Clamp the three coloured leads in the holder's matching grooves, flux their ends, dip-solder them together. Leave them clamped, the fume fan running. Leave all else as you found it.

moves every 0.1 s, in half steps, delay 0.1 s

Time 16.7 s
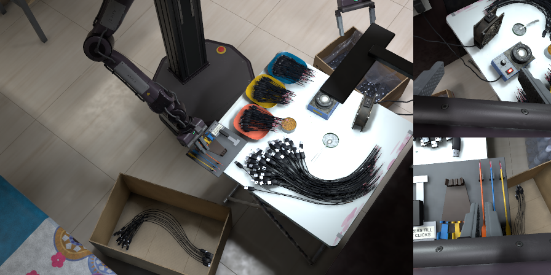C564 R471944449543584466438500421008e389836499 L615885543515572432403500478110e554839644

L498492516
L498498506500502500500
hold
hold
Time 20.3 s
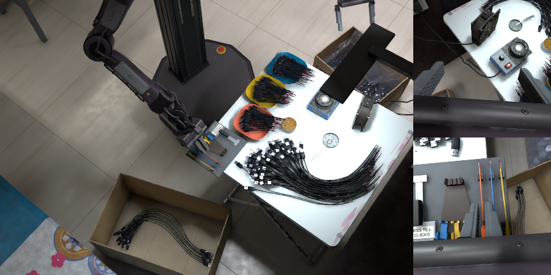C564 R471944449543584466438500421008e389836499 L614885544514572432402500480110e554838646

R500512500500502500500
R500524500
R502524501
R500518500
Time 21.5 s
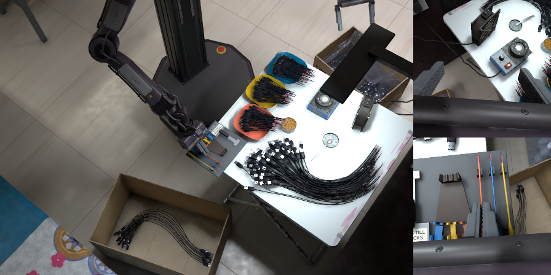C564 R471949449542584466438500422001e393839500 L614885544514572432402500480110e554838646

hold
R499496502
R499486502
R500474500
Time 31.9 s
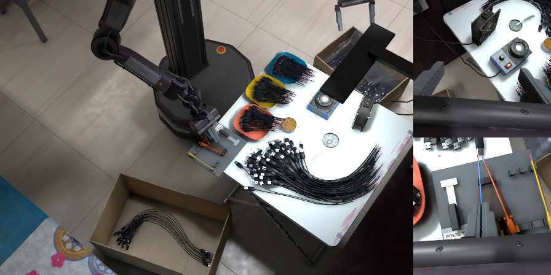C564 R482944461538584461428500431001e393842505 L615885544514572432402500480110e554838646

hold
hold
hold
hold
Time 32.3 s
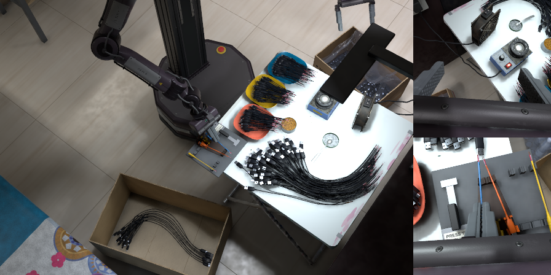C564 R482944461538584461428500431001e393842505 L615885544514572432402500480110e554838646

R498510499500502500500
R498520499
R500520500
R500514500500500500510
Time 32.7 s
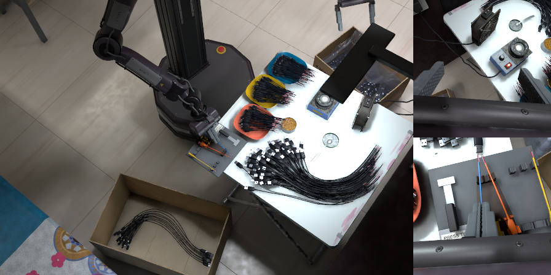C564 R482948461538584460427500431001e395843506 L615885544514572432402500480110e554838646

R497506500500500500508
R497502500
hold
hold
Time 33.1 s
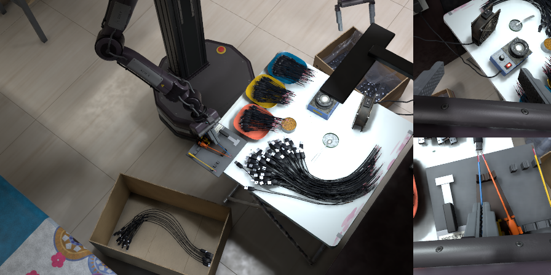C564 R481949461537584460427500431008e396844506 L615885544514572432402500480110e554838646

hold
R499496502
R497482500
R495470496
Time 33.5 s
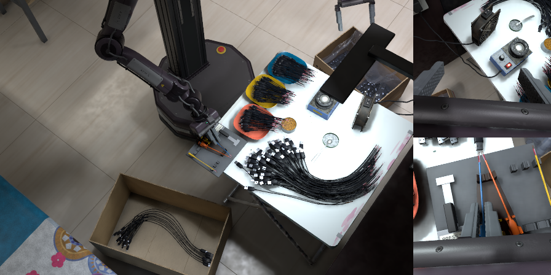C564 R481947461537584460427500431008e395843505 L615885544514572432402500480110e554838646

R481472482500496500500
R463482466500490500503
R450492450500486500500e479474481
R445498444500486500500
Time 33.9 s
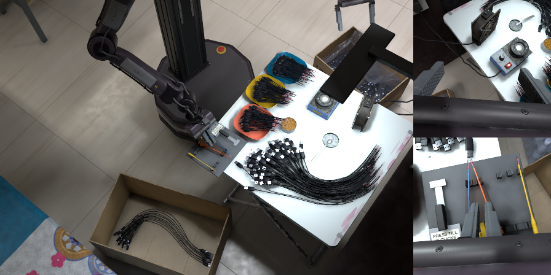C564 R475943453540584463432500427008e390838502 L615885544514572432402500480110e554838646

R446502449500486500500
R455502457500488500500
R468500470500492500500
R479500481500496500500
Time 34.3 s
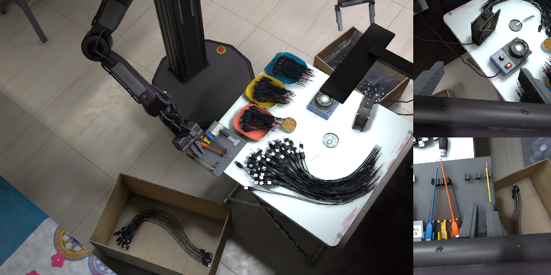C564 R465944443543584467439500421011e388834498 L615885544514572432402500480110e554838646

R489500491500498500500
hold
hold
hold
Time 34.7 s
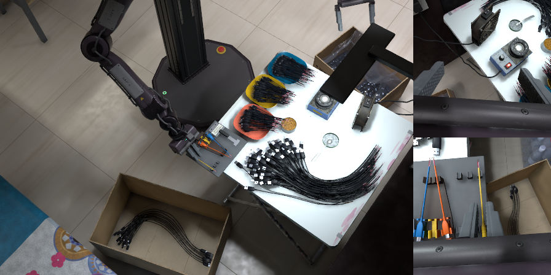C564 R464944442543584467439500421011e388833497 L614885544514572432402500480110e554838646

hold
hold
hold
hold
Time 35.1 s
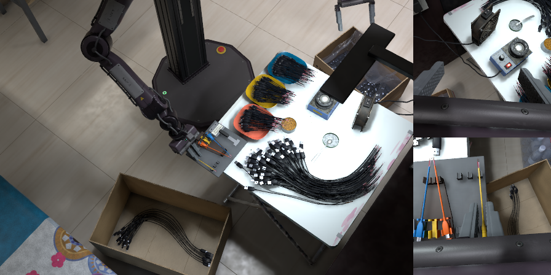C564 R464944442543584467439500421011e388833497 L614885544514572432402500480110e554838646

hold
hold
hold
hold
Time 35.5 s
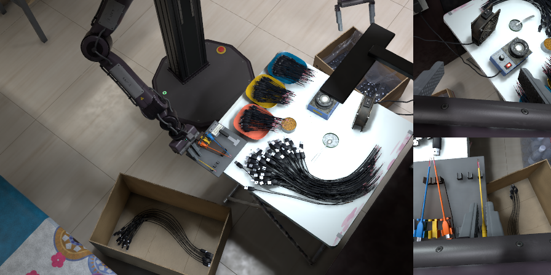C564 R464944442543584467439500421011e388833497 L615885544514572432402500480110e554838646

hold
hold
hold
hold
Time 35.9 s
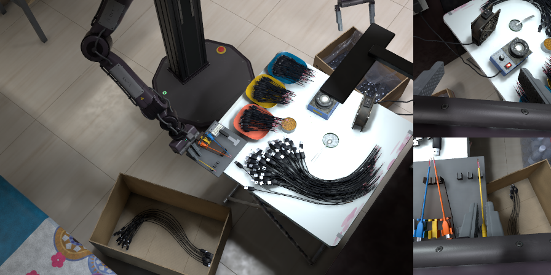C564 R464944442543584467439500421011e388833497 L615885544514572432402500480110e554838646

hold
hold
hold
hold
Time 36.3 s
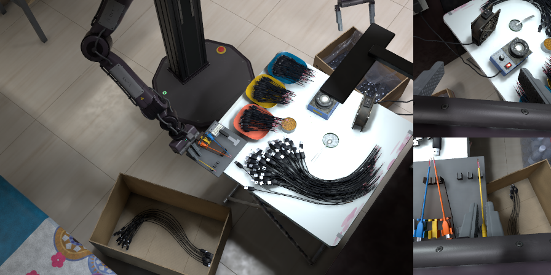C564 R464944442543584467439500421011e388833497 L615885544514572432402500480110e554838646

hold
hold
hold
hold
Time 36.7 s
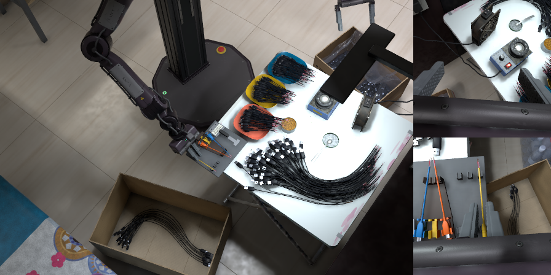C564 R464944442543584467439500421011e388833497 L615885544514572432402500480110e554838646

R502500501
R502512501498498499500
R500524503
R500524503
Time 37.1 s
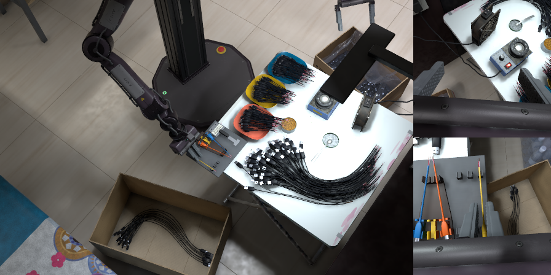C564 R464947443544584467440500420011e390835498 L614885544514572432402500480110e554838646

R500518503
R499508502
hold
hold
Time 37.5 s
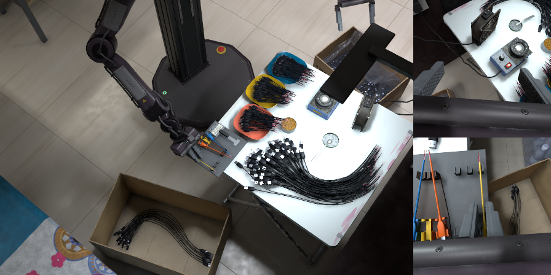C564 R464949443544584467440500420011e392837498 L615885544514572432402500480110e554838646

R500498500500500500489
hold
hold
R499500502
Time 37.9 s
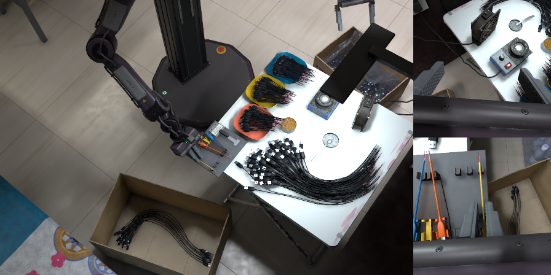C564 R464949443544584467440500420001e392837498 L615885544514572432402500480110e554838646

hold
hold
R500490503
R502472504
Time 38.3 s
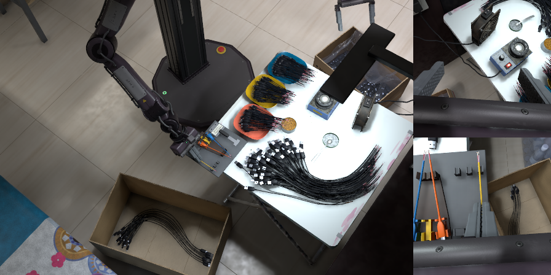C564 R465948443544584467440500420001e391836498 L615885544514572432402500480110e554838646

R513468516
R536480539
R552492554501502498500
R553496555
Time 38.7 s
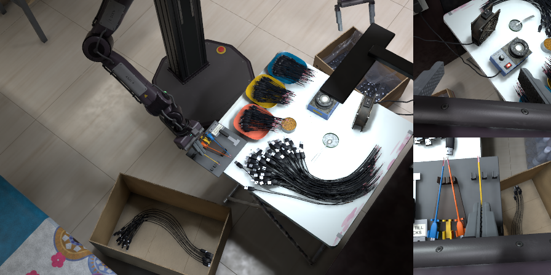C564 R472944450544584467439500420001e389836499 L614885544514572432402500480110e554838646

R544500548
R531500532
R516500518
hold
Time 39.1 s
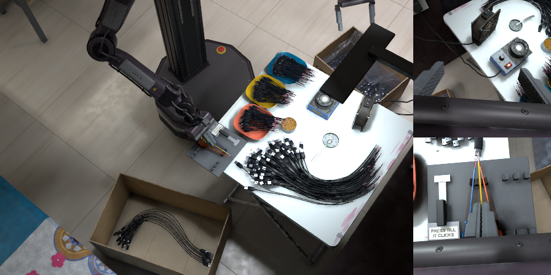C564 R479944457544584467439500421001e391838501 L615885544514572432402500480110e554838646

R500500503
hold
hold
hold
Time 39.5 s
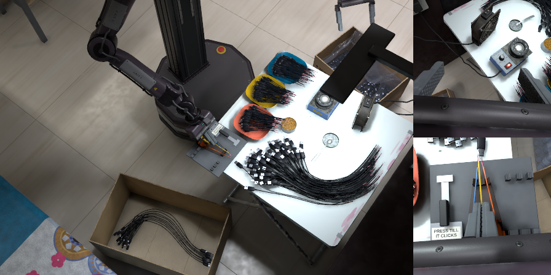C564 R479944458544584467439500421001e391838501 L615885544514572432402500480110e554838646

hold
hold
hold
hold
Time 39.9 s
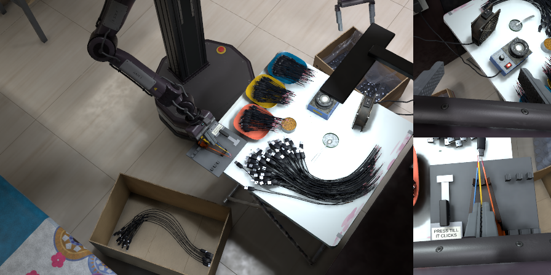C564 R479944458544584467439500421001e391838501 L615885544514572432402500480110e554838646

hold
hold
hold
hold
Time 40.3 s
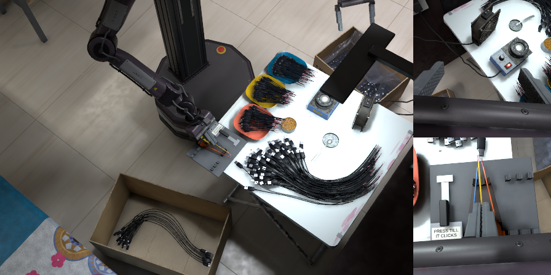C564 R479944458544584467439500421001e391838501 L615885544514572432402500480110e554838646

hold
hold
hold
hold
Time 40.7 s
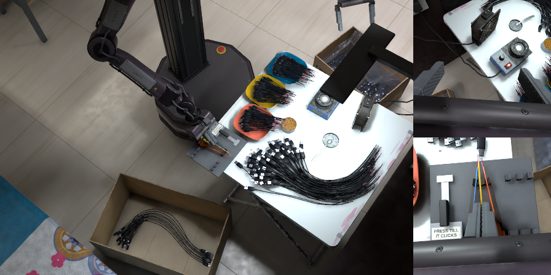C564 R479944458544584467439500421001e391838501 L615885544514572432402500480110e554838646

hold
hold
hold
hold
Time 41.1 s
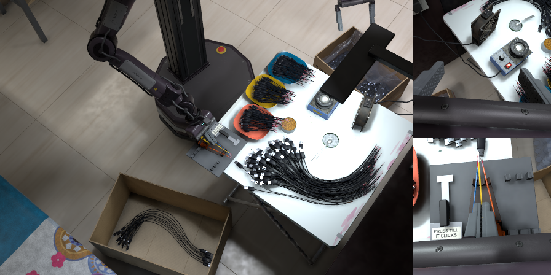C564 R479944458544584467439500421001e391838501 L615885544514572432402500480110e554838646

R499510502
R497520500499502502500
R498520499
R498512499500500500510
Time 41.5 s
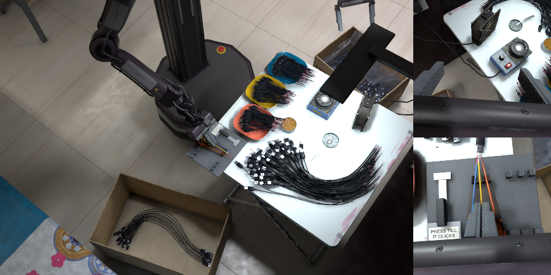C564 R479948458543584466439500421001e393840502 L615885544514572432402500480110e554838646

R500506500500500500507
hold
hold
hold
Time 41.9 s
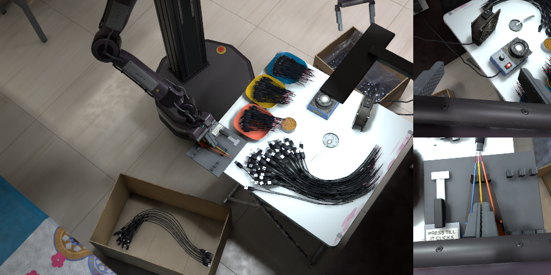C564 R479948458543584466439500421006e394841502 L615885544514572432402500480110e554838646

hold
R497496500
R497482500
R501470506e484490500
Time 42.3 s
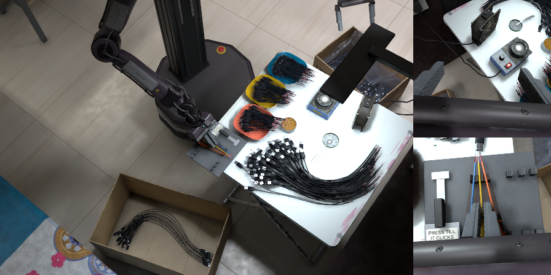C564 R479947458543584466439499421005e393840502 L615885544514572432402500480110e554838646

R513470526e488496506
R524480547502500501528e496504512
R528490555
R529496554502500501500
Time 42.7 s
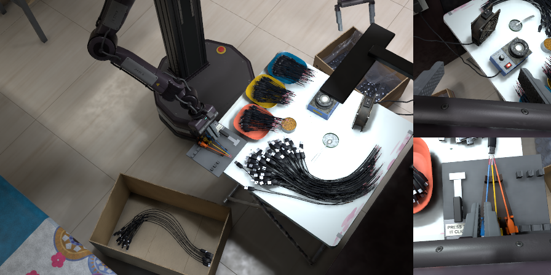C564 R483942466542584467438500421005e391840504 L615885544514572432402500480110e554838646

R522500543
R512500527
R504500514
hold
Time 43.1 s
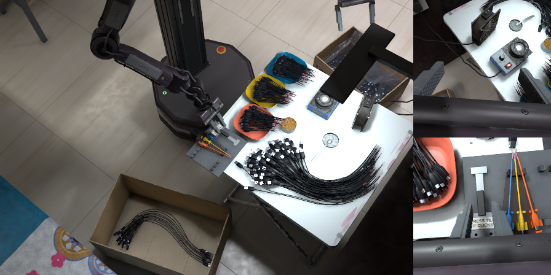C564 R486942473542585467439500421033e392842506 L615885544514572432402500480110e554838646

hold
R499500502
hold
hold
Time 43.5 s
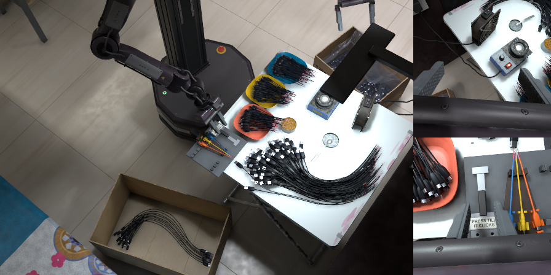C564 R487942473542585467439500421033e392842506 L615885544514572432402500480110e554838646

hold
hold
hold
R498498499
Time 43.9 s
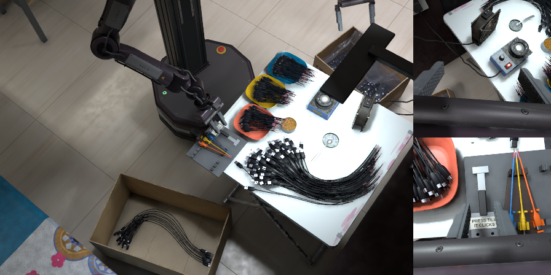C564 R487942473542585467439500421033e392842506 L615885544514572432402500480110e554838646

hold
hold
R497500500
hold
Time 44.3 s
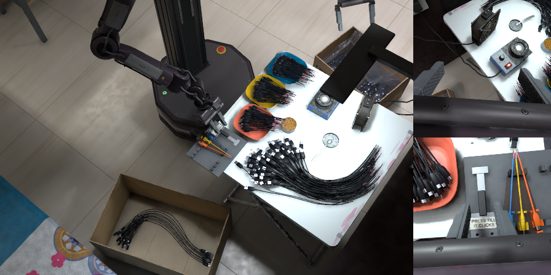C564 R487942472542585467439500421033e392842506 L615885544514572432402500480110e554838646

hold
hold
hold
hold
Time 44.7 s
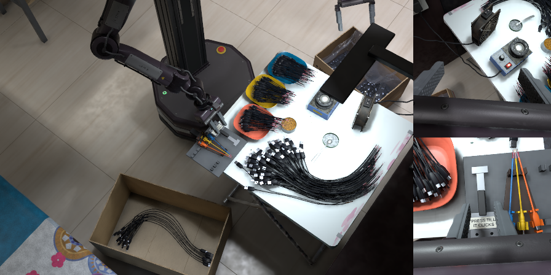C564 R486942472542585467439500421033e392842506 L615885544514572432402500480110e554838646

hold
hold
hold
hold
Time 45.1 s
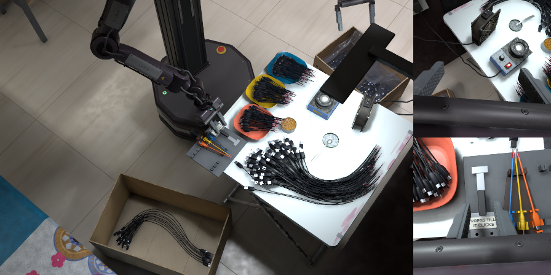C564 R486942472542585467439500421033e392842506 L615885544514572432402500480110e554838646

hold
hold
hold
hold
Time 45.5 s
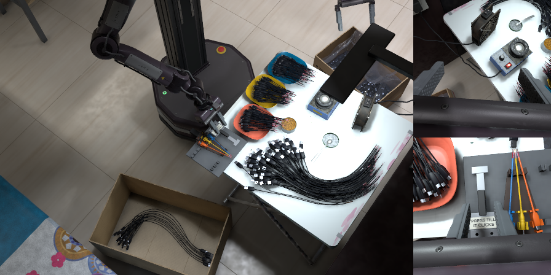C564 R486942472542585467439500421033e392842506 L615885544514572432402500480110e554838646

hold
hold
hold
hold
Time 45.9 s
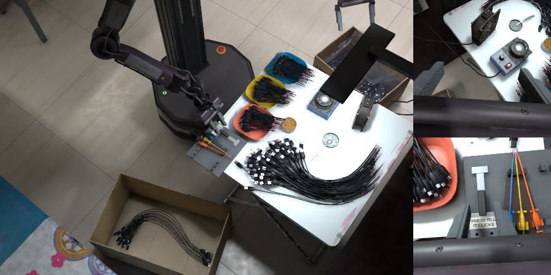C564 R486942472542585467439500421033e392842506 L615885544514572432402500480110e554838646

hold
hold
hold
hold
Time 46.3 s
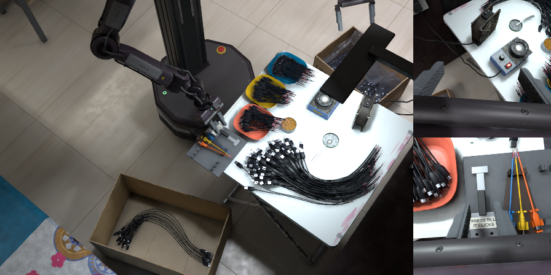C564 R486942472542585467439500421033e392842506 L615885544514572432402500480110e554838646

hold
hold
hold
hold
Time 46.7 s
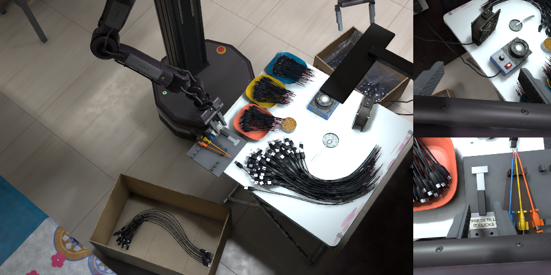C564 R486942472542585467439500421033e392842506 L615885544514572432402500480110e554838646

hold
hold
hold
hold
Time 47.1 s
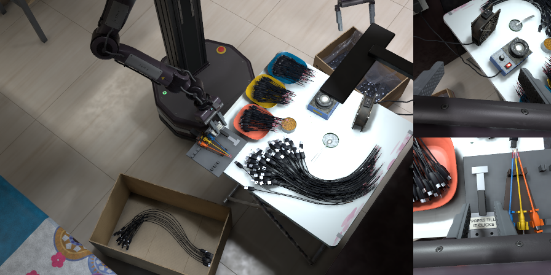C564 R486942472542585467439500421033e392842506 L615885544514572432402500480110e554838646

hold
hold
hold
hold
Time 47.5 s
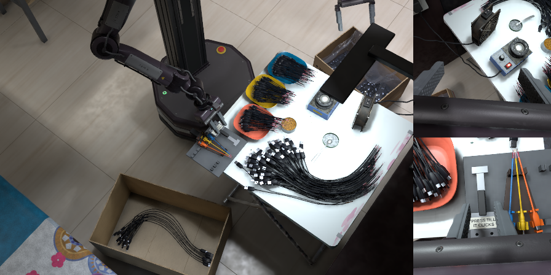C564 R486942472542585467439500421033e392842506 L615885544514572432402500480110e554838646

hold
hold
hold
hold
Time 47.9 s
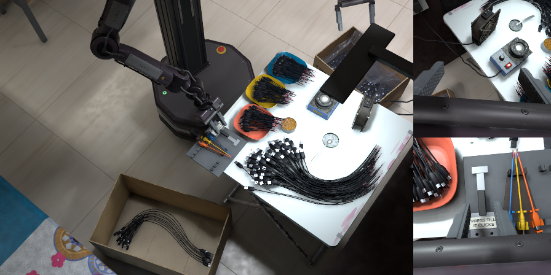C564 R486942472542585467439500421033e392842506 L615885544514572432402500480110e554838646

hold
hold
hold
hold
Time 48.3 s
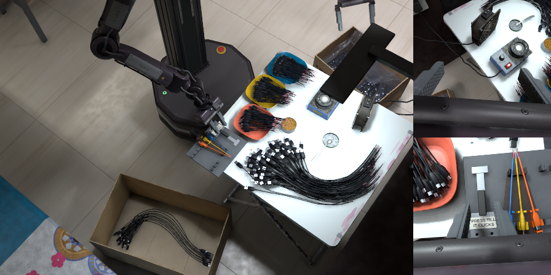C564 R486942472542585467439500421033e392842506 L615885544514572432402500480110e554838646

hold
hold
hold
hold
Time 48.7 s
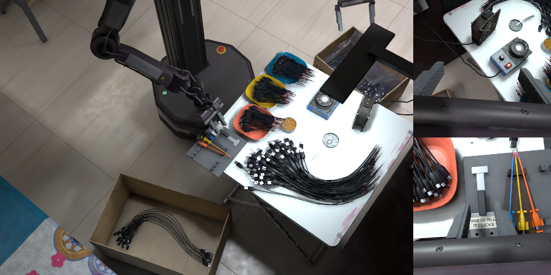C564 R486942472542585467439500421033e392842506 L615885544514572432402500480110e554838646

hold
hold
hold
hold
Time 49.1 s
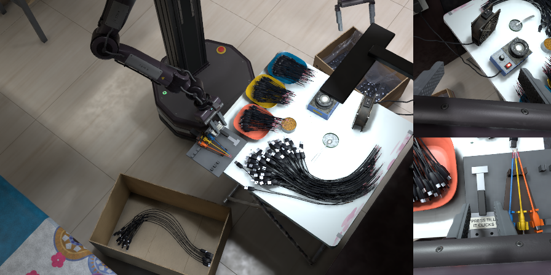C564 R486942472542585467439500421033e392842506 L615885544514572432402500480110e554838646

hold
hold
hold
hold
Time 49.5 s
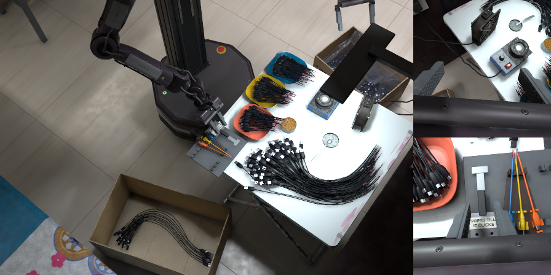C564 R486942472542585467439500421033e392842506 L615885544514572432402500480110e554838646

R500514500500500500492
R502528501
R499530502
R499522502
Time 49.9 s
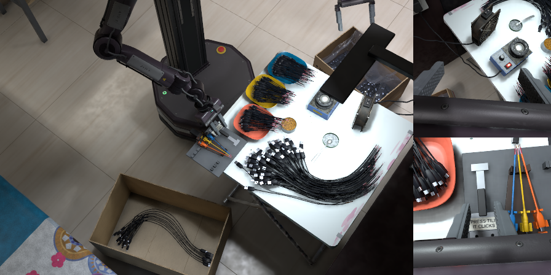C564 R487947472542585467439500421033e395844507 L615885544514572432402500480110e554838646

R499512502
hold
hold
R498498499500500500474
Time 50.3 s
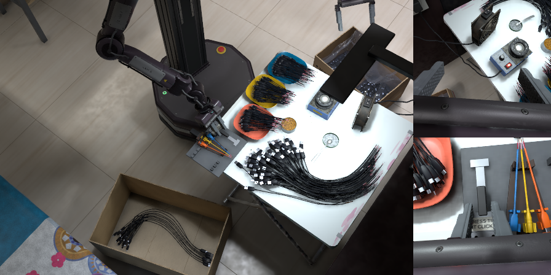C564 R487949473542585467439500421025e396845507 L615885544514572432402500480110e554838646

hold
hold
R499498502
R499496502
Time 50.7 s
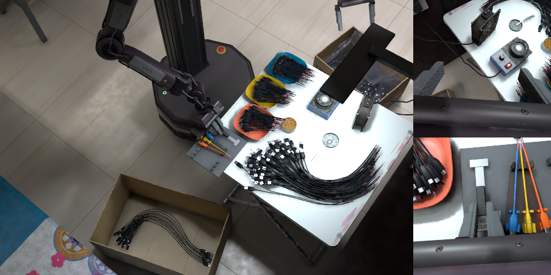C564 R487949472542585467439500421011e396844507 L615885544514572432402500480110e554838646

R499480502
R497466498
R481464485
R466472473
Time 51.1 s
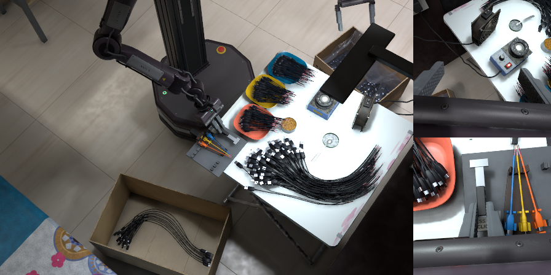C564 R485943471541585467439499421011e392841505 L615885544514572432402500480110e554838646

R453486463
R448498459501498498500
R458500466
R472500478
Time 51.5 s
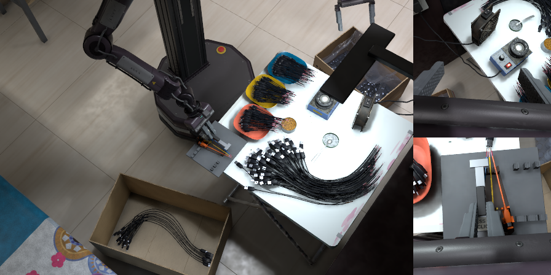C564 R475942462542585468439501421011e387835501 L614885544514572432402500480110e554838646

R486500492
hold
hold
hold
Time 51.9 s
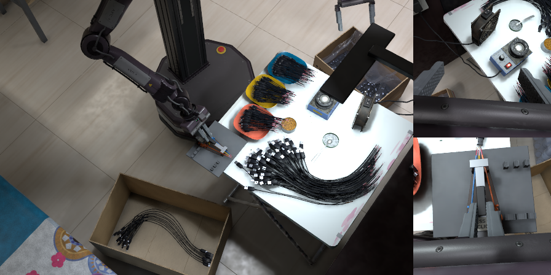C564 R474942462542585468439500421011e387835501 L615885544514572432402500480110e554838646

hold
hold
hold
hold
